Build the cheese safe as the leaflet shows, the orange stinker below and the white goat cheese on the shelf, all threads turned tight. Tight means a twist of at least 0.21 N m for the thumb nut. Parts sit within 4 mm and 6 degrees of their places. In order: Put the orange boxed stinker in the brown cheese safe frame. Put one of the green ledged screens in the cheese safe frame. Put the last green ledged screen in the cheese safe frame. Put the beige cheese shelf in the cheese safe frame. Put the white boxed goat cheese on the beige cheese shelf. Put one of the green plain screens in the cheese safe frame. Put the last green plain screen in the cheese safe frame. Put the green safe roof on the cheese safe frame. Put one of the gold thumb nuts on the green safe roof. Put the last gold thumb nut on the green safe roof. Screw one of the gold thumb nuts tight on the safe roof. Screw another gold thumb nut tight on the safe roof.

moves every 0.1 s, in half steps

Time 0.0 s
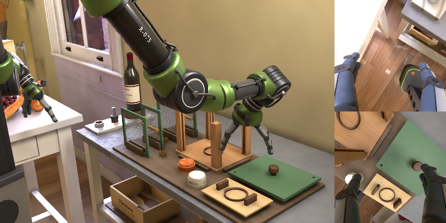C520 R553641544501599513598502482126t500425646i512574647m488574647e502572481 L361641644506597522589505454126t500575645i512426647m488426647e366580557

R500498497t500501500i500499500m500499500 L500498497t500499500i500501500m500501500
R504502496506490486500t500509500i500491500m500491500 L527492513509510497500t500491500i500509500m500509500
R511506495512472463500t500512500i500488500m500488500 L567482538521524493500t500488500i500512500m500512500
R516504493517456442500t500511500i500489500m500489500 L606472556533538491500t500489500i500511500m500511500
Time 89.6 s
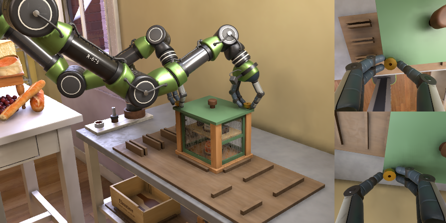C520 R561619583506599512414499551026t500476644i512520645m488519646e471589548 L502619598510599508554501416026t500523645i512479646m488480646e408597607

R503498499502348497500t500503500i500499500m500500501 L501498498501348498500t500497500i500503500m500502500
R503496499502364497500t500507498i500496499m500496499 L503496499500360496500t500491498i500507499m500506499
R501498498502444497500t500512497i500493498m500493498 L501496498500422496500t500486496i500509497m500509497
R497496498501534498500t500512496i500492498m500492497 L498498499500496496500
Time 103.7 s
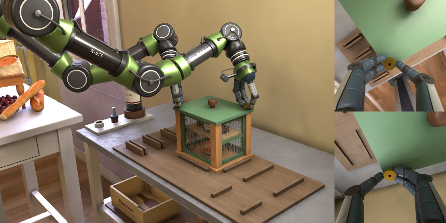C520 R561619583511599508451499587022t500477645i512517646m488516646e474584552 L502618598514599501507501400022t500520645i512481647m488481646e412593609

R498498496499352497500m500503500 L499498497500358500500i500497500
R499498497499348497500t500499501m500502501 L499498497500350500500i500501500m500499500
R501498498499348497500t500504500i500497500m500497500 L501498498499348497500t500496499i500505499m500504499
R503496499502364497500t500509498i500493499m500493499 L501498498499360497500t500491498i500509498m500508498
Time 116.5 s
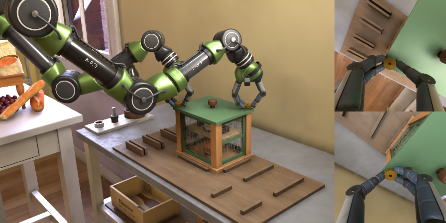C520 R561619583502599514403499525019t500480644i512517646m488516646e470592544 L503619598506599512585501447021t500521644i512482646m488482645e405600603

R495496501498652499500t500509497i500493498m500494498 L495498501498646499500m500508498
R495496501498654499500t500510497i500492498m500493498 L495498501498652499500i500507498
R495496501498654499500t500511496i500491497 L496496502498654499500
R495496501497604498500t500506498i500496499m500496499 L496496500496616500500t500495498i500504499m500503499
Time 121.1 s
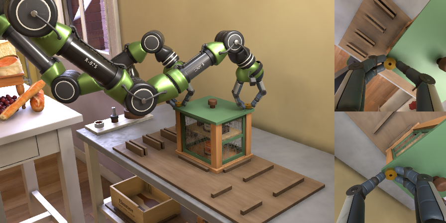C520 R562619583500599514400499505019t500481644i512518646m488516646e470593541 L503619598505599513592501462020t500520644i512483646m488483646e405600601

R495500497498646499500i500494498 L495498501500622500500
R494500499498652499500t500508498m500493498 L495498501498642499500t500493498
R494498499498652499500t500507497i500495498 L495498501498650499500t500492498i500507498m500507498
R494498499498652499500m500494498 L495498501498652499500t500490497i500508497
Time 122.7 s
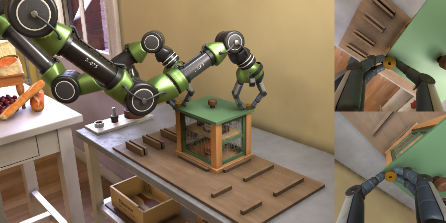C520 R561619583499599514400499506019t500481644i512516645m488517646e470593541 L503619598505599513592501460021t500520644i512481646m488483646e405600601

R493494503499638497500t500510497 L492496505501616498500
R495494504499650497500 L493496503498640499500t500491497i500510497m500507498
R496494502499652497500 L495496504498650499500
R498494503497652498500 L496496502498654499500t500490497
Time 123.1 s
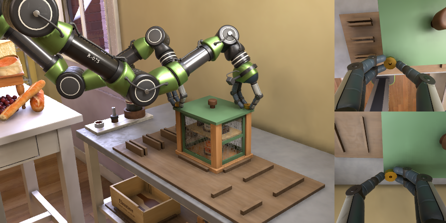C520 R561619583510599510438498578019t500481644i512515645m488517647e471588548 L502619598512599507538502408019t500520644i512482646m488485645e408598606

R499494502497638498500t500508498i500497499m500492497 L496496502497642498500t500493498i500507498m500504499
R500494500497560498500t500503499i500499499m500497499 L497494501496580500500t500498499i500502499m500501499
R498494499498468499500t500499500i500501500m500501500 L498494499496506500500t500501500i500499500m500499500
R499496497500394500500t500498500i500501500m500502500 L499496497500432500500t500502500i500498500m500498500
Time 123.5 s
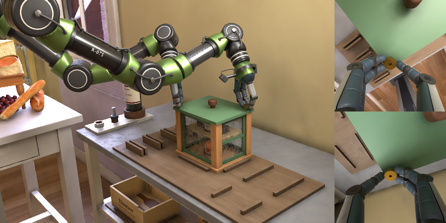C520 R561619583512599506461499592021t500479645i512517645m488517647e475581553 L502619598514599500501500400022t500521644i512481646m488484645e413592609

R499494495500366500500t500497500i500502500m500504500 L499496495500390500500t500502500i500498500m500498500
R499496495499382497500 L498496496500392500500t500501500
R499496497499412497500 L498498496498414499500
R499498502499434497500t500501500 L498498499499436497500t500499500
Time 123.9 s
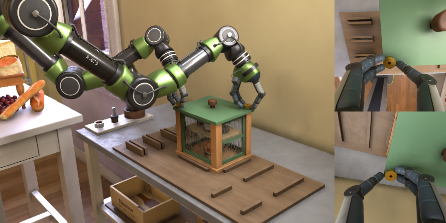C520 R561619583506599512414500550026t500477645i512519645m488521647e470590547 L502619598511599508555500416025t500523644i512479646m488482645e408598606

R501498503501446498500 L499500502501446498500
R499498502501448498500t500501500i500502500m500502500 L499498502501450498500
R498498499501444498500t500502501i500499501m500496500 L498498499500446500500t500499501i500503500m500501501
R498498499500418500500t500503501i500502501m500496500 L498498499500418500500t500498501m500497501
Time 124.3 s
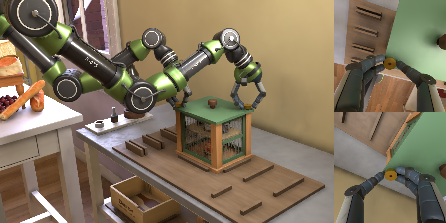C520 R562619583503599513402500520024t500479645i512520646m488520647e469593544 L503619598508599511578500437023t500522645i512481646m488481646e406599604

R498496499501402498500t500499501i500502501m500499500 L498498499500398500500i500503501
R498496499501458498500t500504499i500498500m500497499 L498498499501436498500t500499500i500499500m500501500
R496498500501538498500t500508497i500493499m500494498 L497498501501500498500t500495498i500503499m500506499
R495498501500608500500t500511496i500491498m500491497 L495500501501572498500t500491496i500507497m500509497
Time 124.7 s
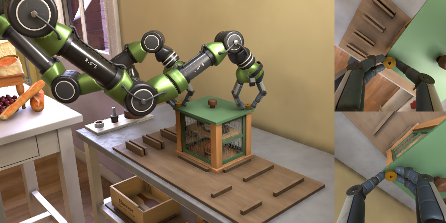C520 R562619583500599514400499506020t500481645i512517646m488519647e470593541 L503619598505599513592501461021t500520645i512481646m488483646e405600601

R493498503500640500500t500508497i500494498 L492500505500616500500t500495499i500504499m500504499
R493496503498650499500t500508497 L493498503498640499500t500495498i500505498m500503499
R495496501499654497500t500509497 L493496503498650499500t500493498m500503499
R496496502498654499500i500496499 L496498502498654499500t500491497i500506498m500504499
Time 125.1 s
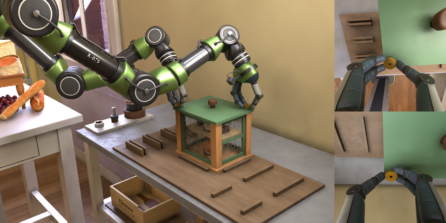C520 R561619583510599510437498578019t500481645i512516645m488519646e471588548 L502619598512599507539502408020t500520644i512482646m488484645e408598606

R496494502497644498500t500507498i500497499m500493498 L496496502497646498500t500493498i500505499
R499494502497592498500t500502499i500500501m500497499 L497496501496598500500t500498500i500502500m500501500
R497494501496530500500t500499500i500501500m500501500 L497496501496544500500t500502500i500501500m500498500
R498496499498482499500t500498500i500502500m500502500 L498496499497500501500t500504500i500499499m500496500
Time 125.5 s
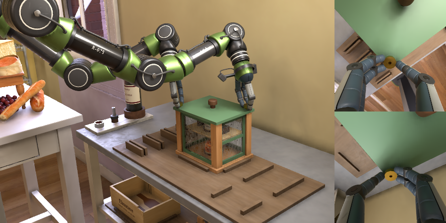C520 R561619583514599503479500598022t500479645i512517646m488519646e477579554 L502619598514599498489500401021t500521645i512480646m488484645e414592610

R497496498500460500500t500497500i500503500m500503500 L499496497500482500500i500498499m500496500
R497496498500452500500 L498498496500476500500
R497496498500446500500 L497498498500468500500i500499500
R498498499500418500500 L497498501500434500500
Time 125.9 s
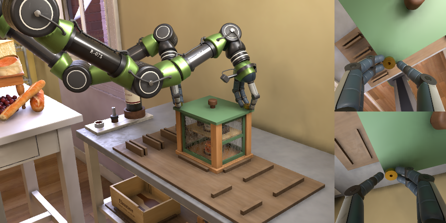C520 R561619583512599507453500588027t500477645i512520646m488522646e474583552 L502619598514599501504500400026t500523644i512479646m488480645e413593609

R498498499500388500500i500501500m500501500 L497498501500394500500t500499500
R499498497501362498500i500502500 L498500499500366500500m500499500
R499496497501352498500t500503501i500498501m500496500 L499498497501354498500t500498501i500502501m500502501
R501496498502348497500t500504501 L500498496501350498500t500502501i500503501
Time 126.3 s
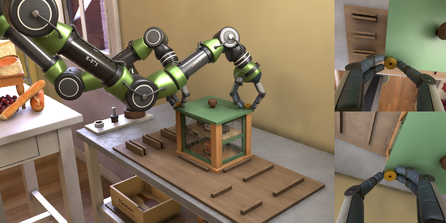C520 R561619583503599513405499531026t500478645i512520646m488521646e470591545 L502619598508599510570501429025t500522645i512479646m488481646e407599605

R503496499502364497500 L502496497502360497500i500503501
R502498501502444497500t500502499i500500499m500499500 L501498498500422496500t500498500i500501500m500501500
R496498502501536498500t500505497i500498498m500497498 L499498502500496496500t500492498i500504499m500503499
R493498503501606498500i500498499 L493498503501570498500t500487496i500507497m500506498
